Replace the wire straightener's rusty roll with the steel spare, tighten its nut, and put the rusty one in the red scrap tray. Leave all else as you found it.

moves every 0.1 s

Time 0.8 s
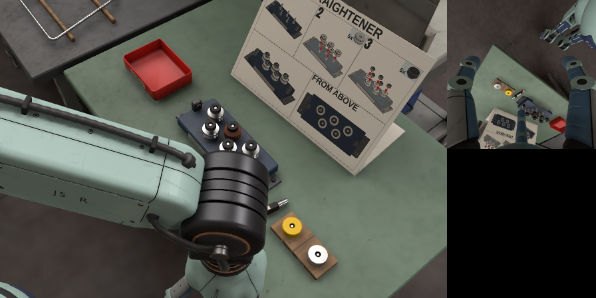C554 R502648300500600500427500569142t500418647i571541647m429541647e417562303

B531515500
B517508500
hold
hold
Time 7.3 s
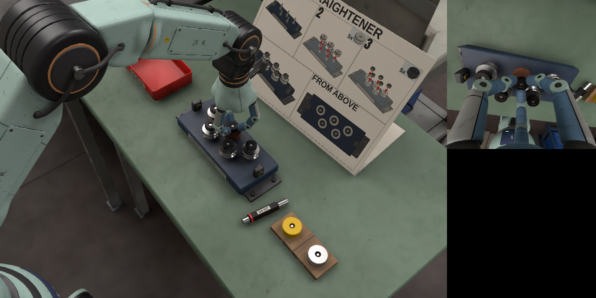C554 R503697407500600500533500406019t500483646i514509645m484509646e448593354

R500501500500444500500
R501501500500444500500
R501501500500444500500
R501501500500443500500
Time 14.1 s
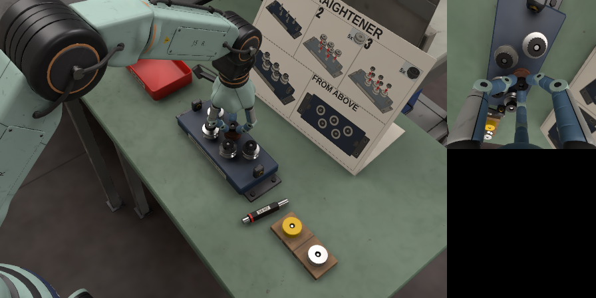C554 R502697407500600500584500554019t500483646i515508646m484509646e448592354

R502499500500444499500
R502499500500445499500
R502499500500445500500
R502499500500445500500
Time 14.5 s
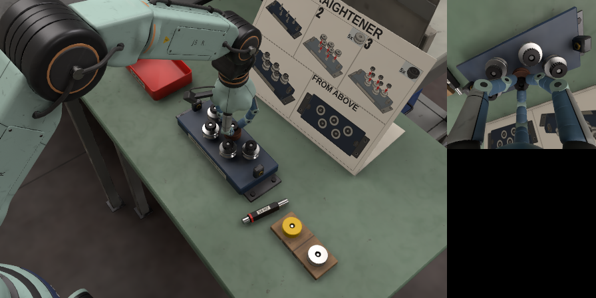C554 R502697407500600500517500598019t500483646i516508646m485509646e447593354

R502499500500444500500
R502499501500445500500
R502499501501445500500
R501499501501445500500
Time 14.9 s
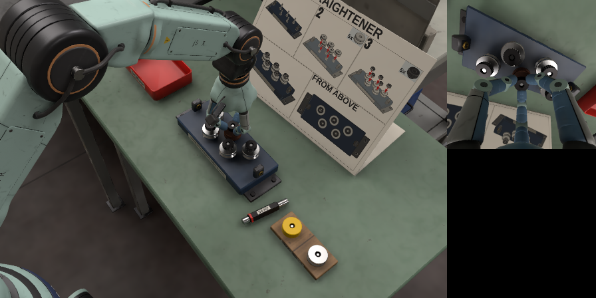C554 R503697406499600500439500579019t500483646i516508646m485510646e448593354

R501499501500446499500i487495494m512491493
R501499501500445499500
R501499501500445500500
R501499501500445500500
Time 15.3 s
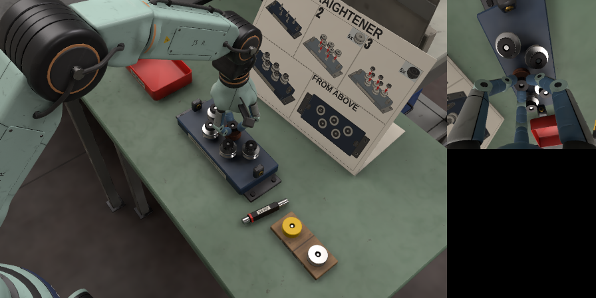C554 R503697406500600499400500508019t500483646i515509646m484509646e448593354

R501499501501444500500
R500499501501449500500
R500499501500468500500
hold
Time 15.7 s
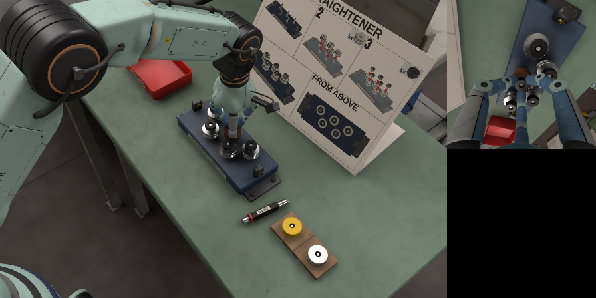C554 R503697406500600500413500451019t500483646i515509646m484509646e448592354

R500500501500498500500
hold
hold
R500499501500498500500t500507497i491495496m510493495
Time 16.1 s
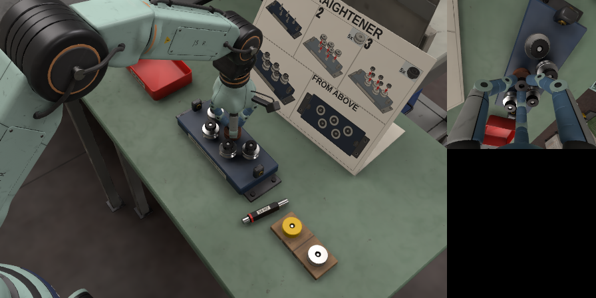C554 R503697406500600500413500450019t500483646i515509646m484509646e448593354

R500499501500499500500t500503499i497498499m504498499
R500499501500519500500t500499500i501500500m499500500
R500499501500543500500t500497500i503501500m497501500
R500499501500554500500t500495500i503503500m496501500
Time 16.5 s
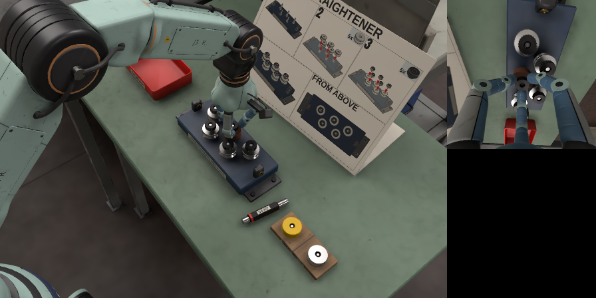C554 R503697407500600500401500487025t500481646i519510647m482511647e448593354

R500500500500556500500
R500500500500556500500
R500500500500556500500t500498500
R499500500500556500500
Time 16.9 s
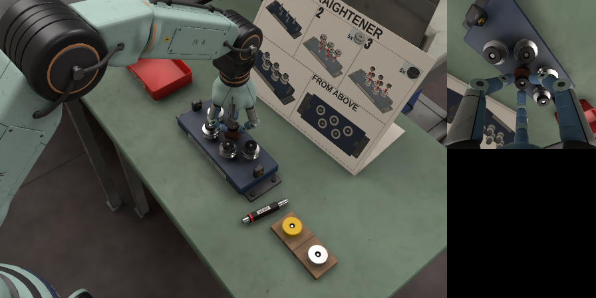C554 R503697407500600500425500566030t500477646i520512647m480512647e447592354

R499500500500556500500i501500500
R500500500500555500500
R501500500500555500500
R500500500500556501500
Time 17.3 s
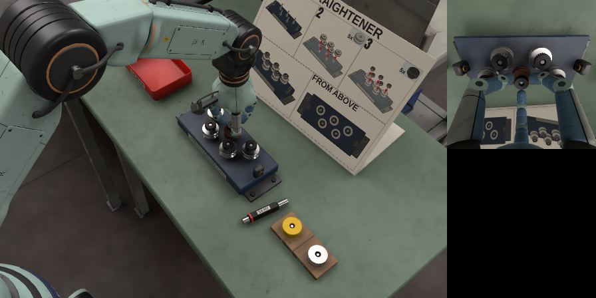C554 R503697407500600500498500600031t500477646i520512647m480512647e447592354

R500500500500555501500
R500500499500555500500
R500500499500555500500
R500500500500556500500
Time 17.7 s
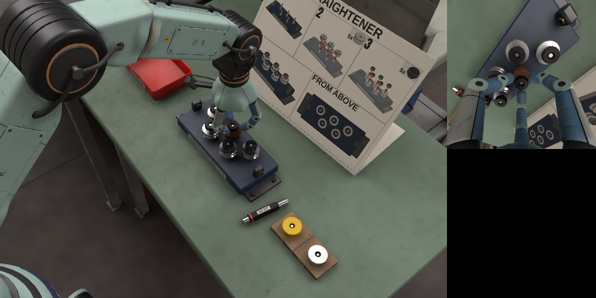C554 R503697407500600500573500568031t500477646i521512647m480512647e447592353

R500500500500556500500
R500500500500555500500
R500500500500555500500
R500500500500556500500
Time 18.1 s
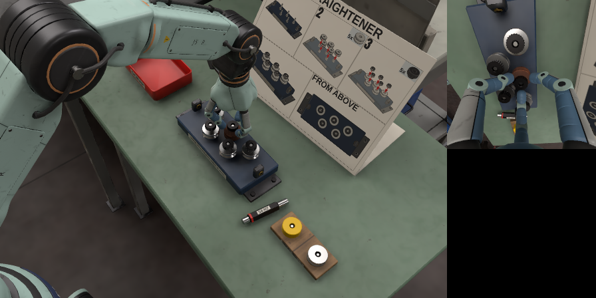C554 R503697407500600500600500492031t500477646i521512647m480512647e447592354

R500500500500556500500
R500500500500555500500
R500500500500555500500t500505500i496498500m505497499
R500501500500556500500
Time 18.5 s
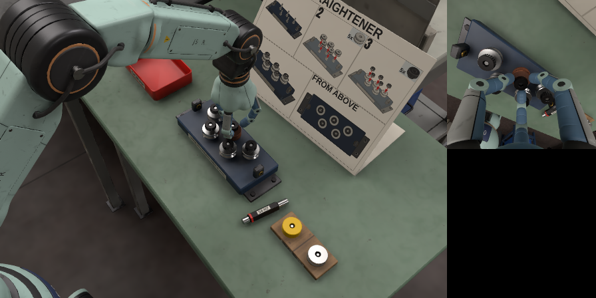C554 R503697407500600500569500427029t500478646i520511647m480511647e447592354

R500501500500552500500t500505500i496498500m505497500
R500500500500533500500t500499500i496497500m501499500
R500500500500508500500t500501499i499499499m501499499
R500500500500479500500t500505498i494497497m506495497
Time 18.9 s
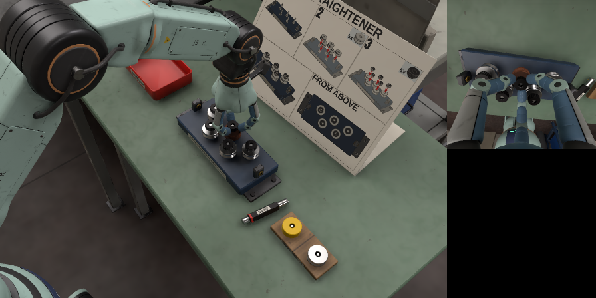C554 R503697407500600500527500404023t500480647i516509647m483511647e448592354

R500500501500456500500t500510496i490494494m511493494
R500500501500447500500
R500500500500445500500i490493495m512494494
R500499500500445500500t500509496i489492494m513493493
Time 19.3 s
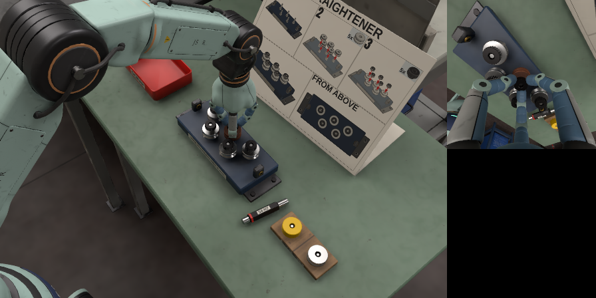C554 R503697407500600500590500456020t500482646i515509646m484509646e448593354

R500499500500445500500t500510496m514493493
R500499500501445500500
R500499499501445500500
R500499499500446500500
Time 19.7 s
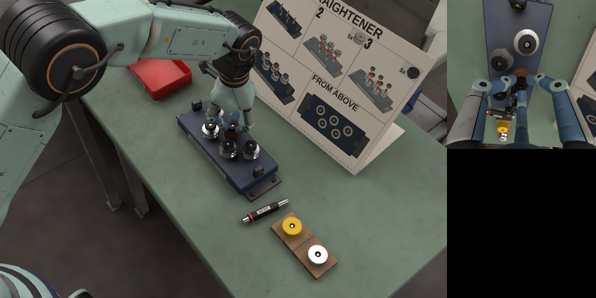C554 R503697407500600501597500526019t500482646i515509646m485509646e447592354

R501500500500445500500
R501500500500445500500
R501499500500445500500
R501499500500445500500t500511495m511493494
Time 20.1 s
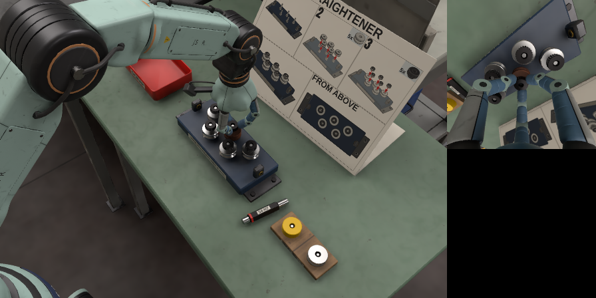C554 R503697407500600500537500593019t500482646i516508646m486509646e448593354

R501500500500444499500
R501500500500445499500
R501499500500445500500
R501499500500445500500
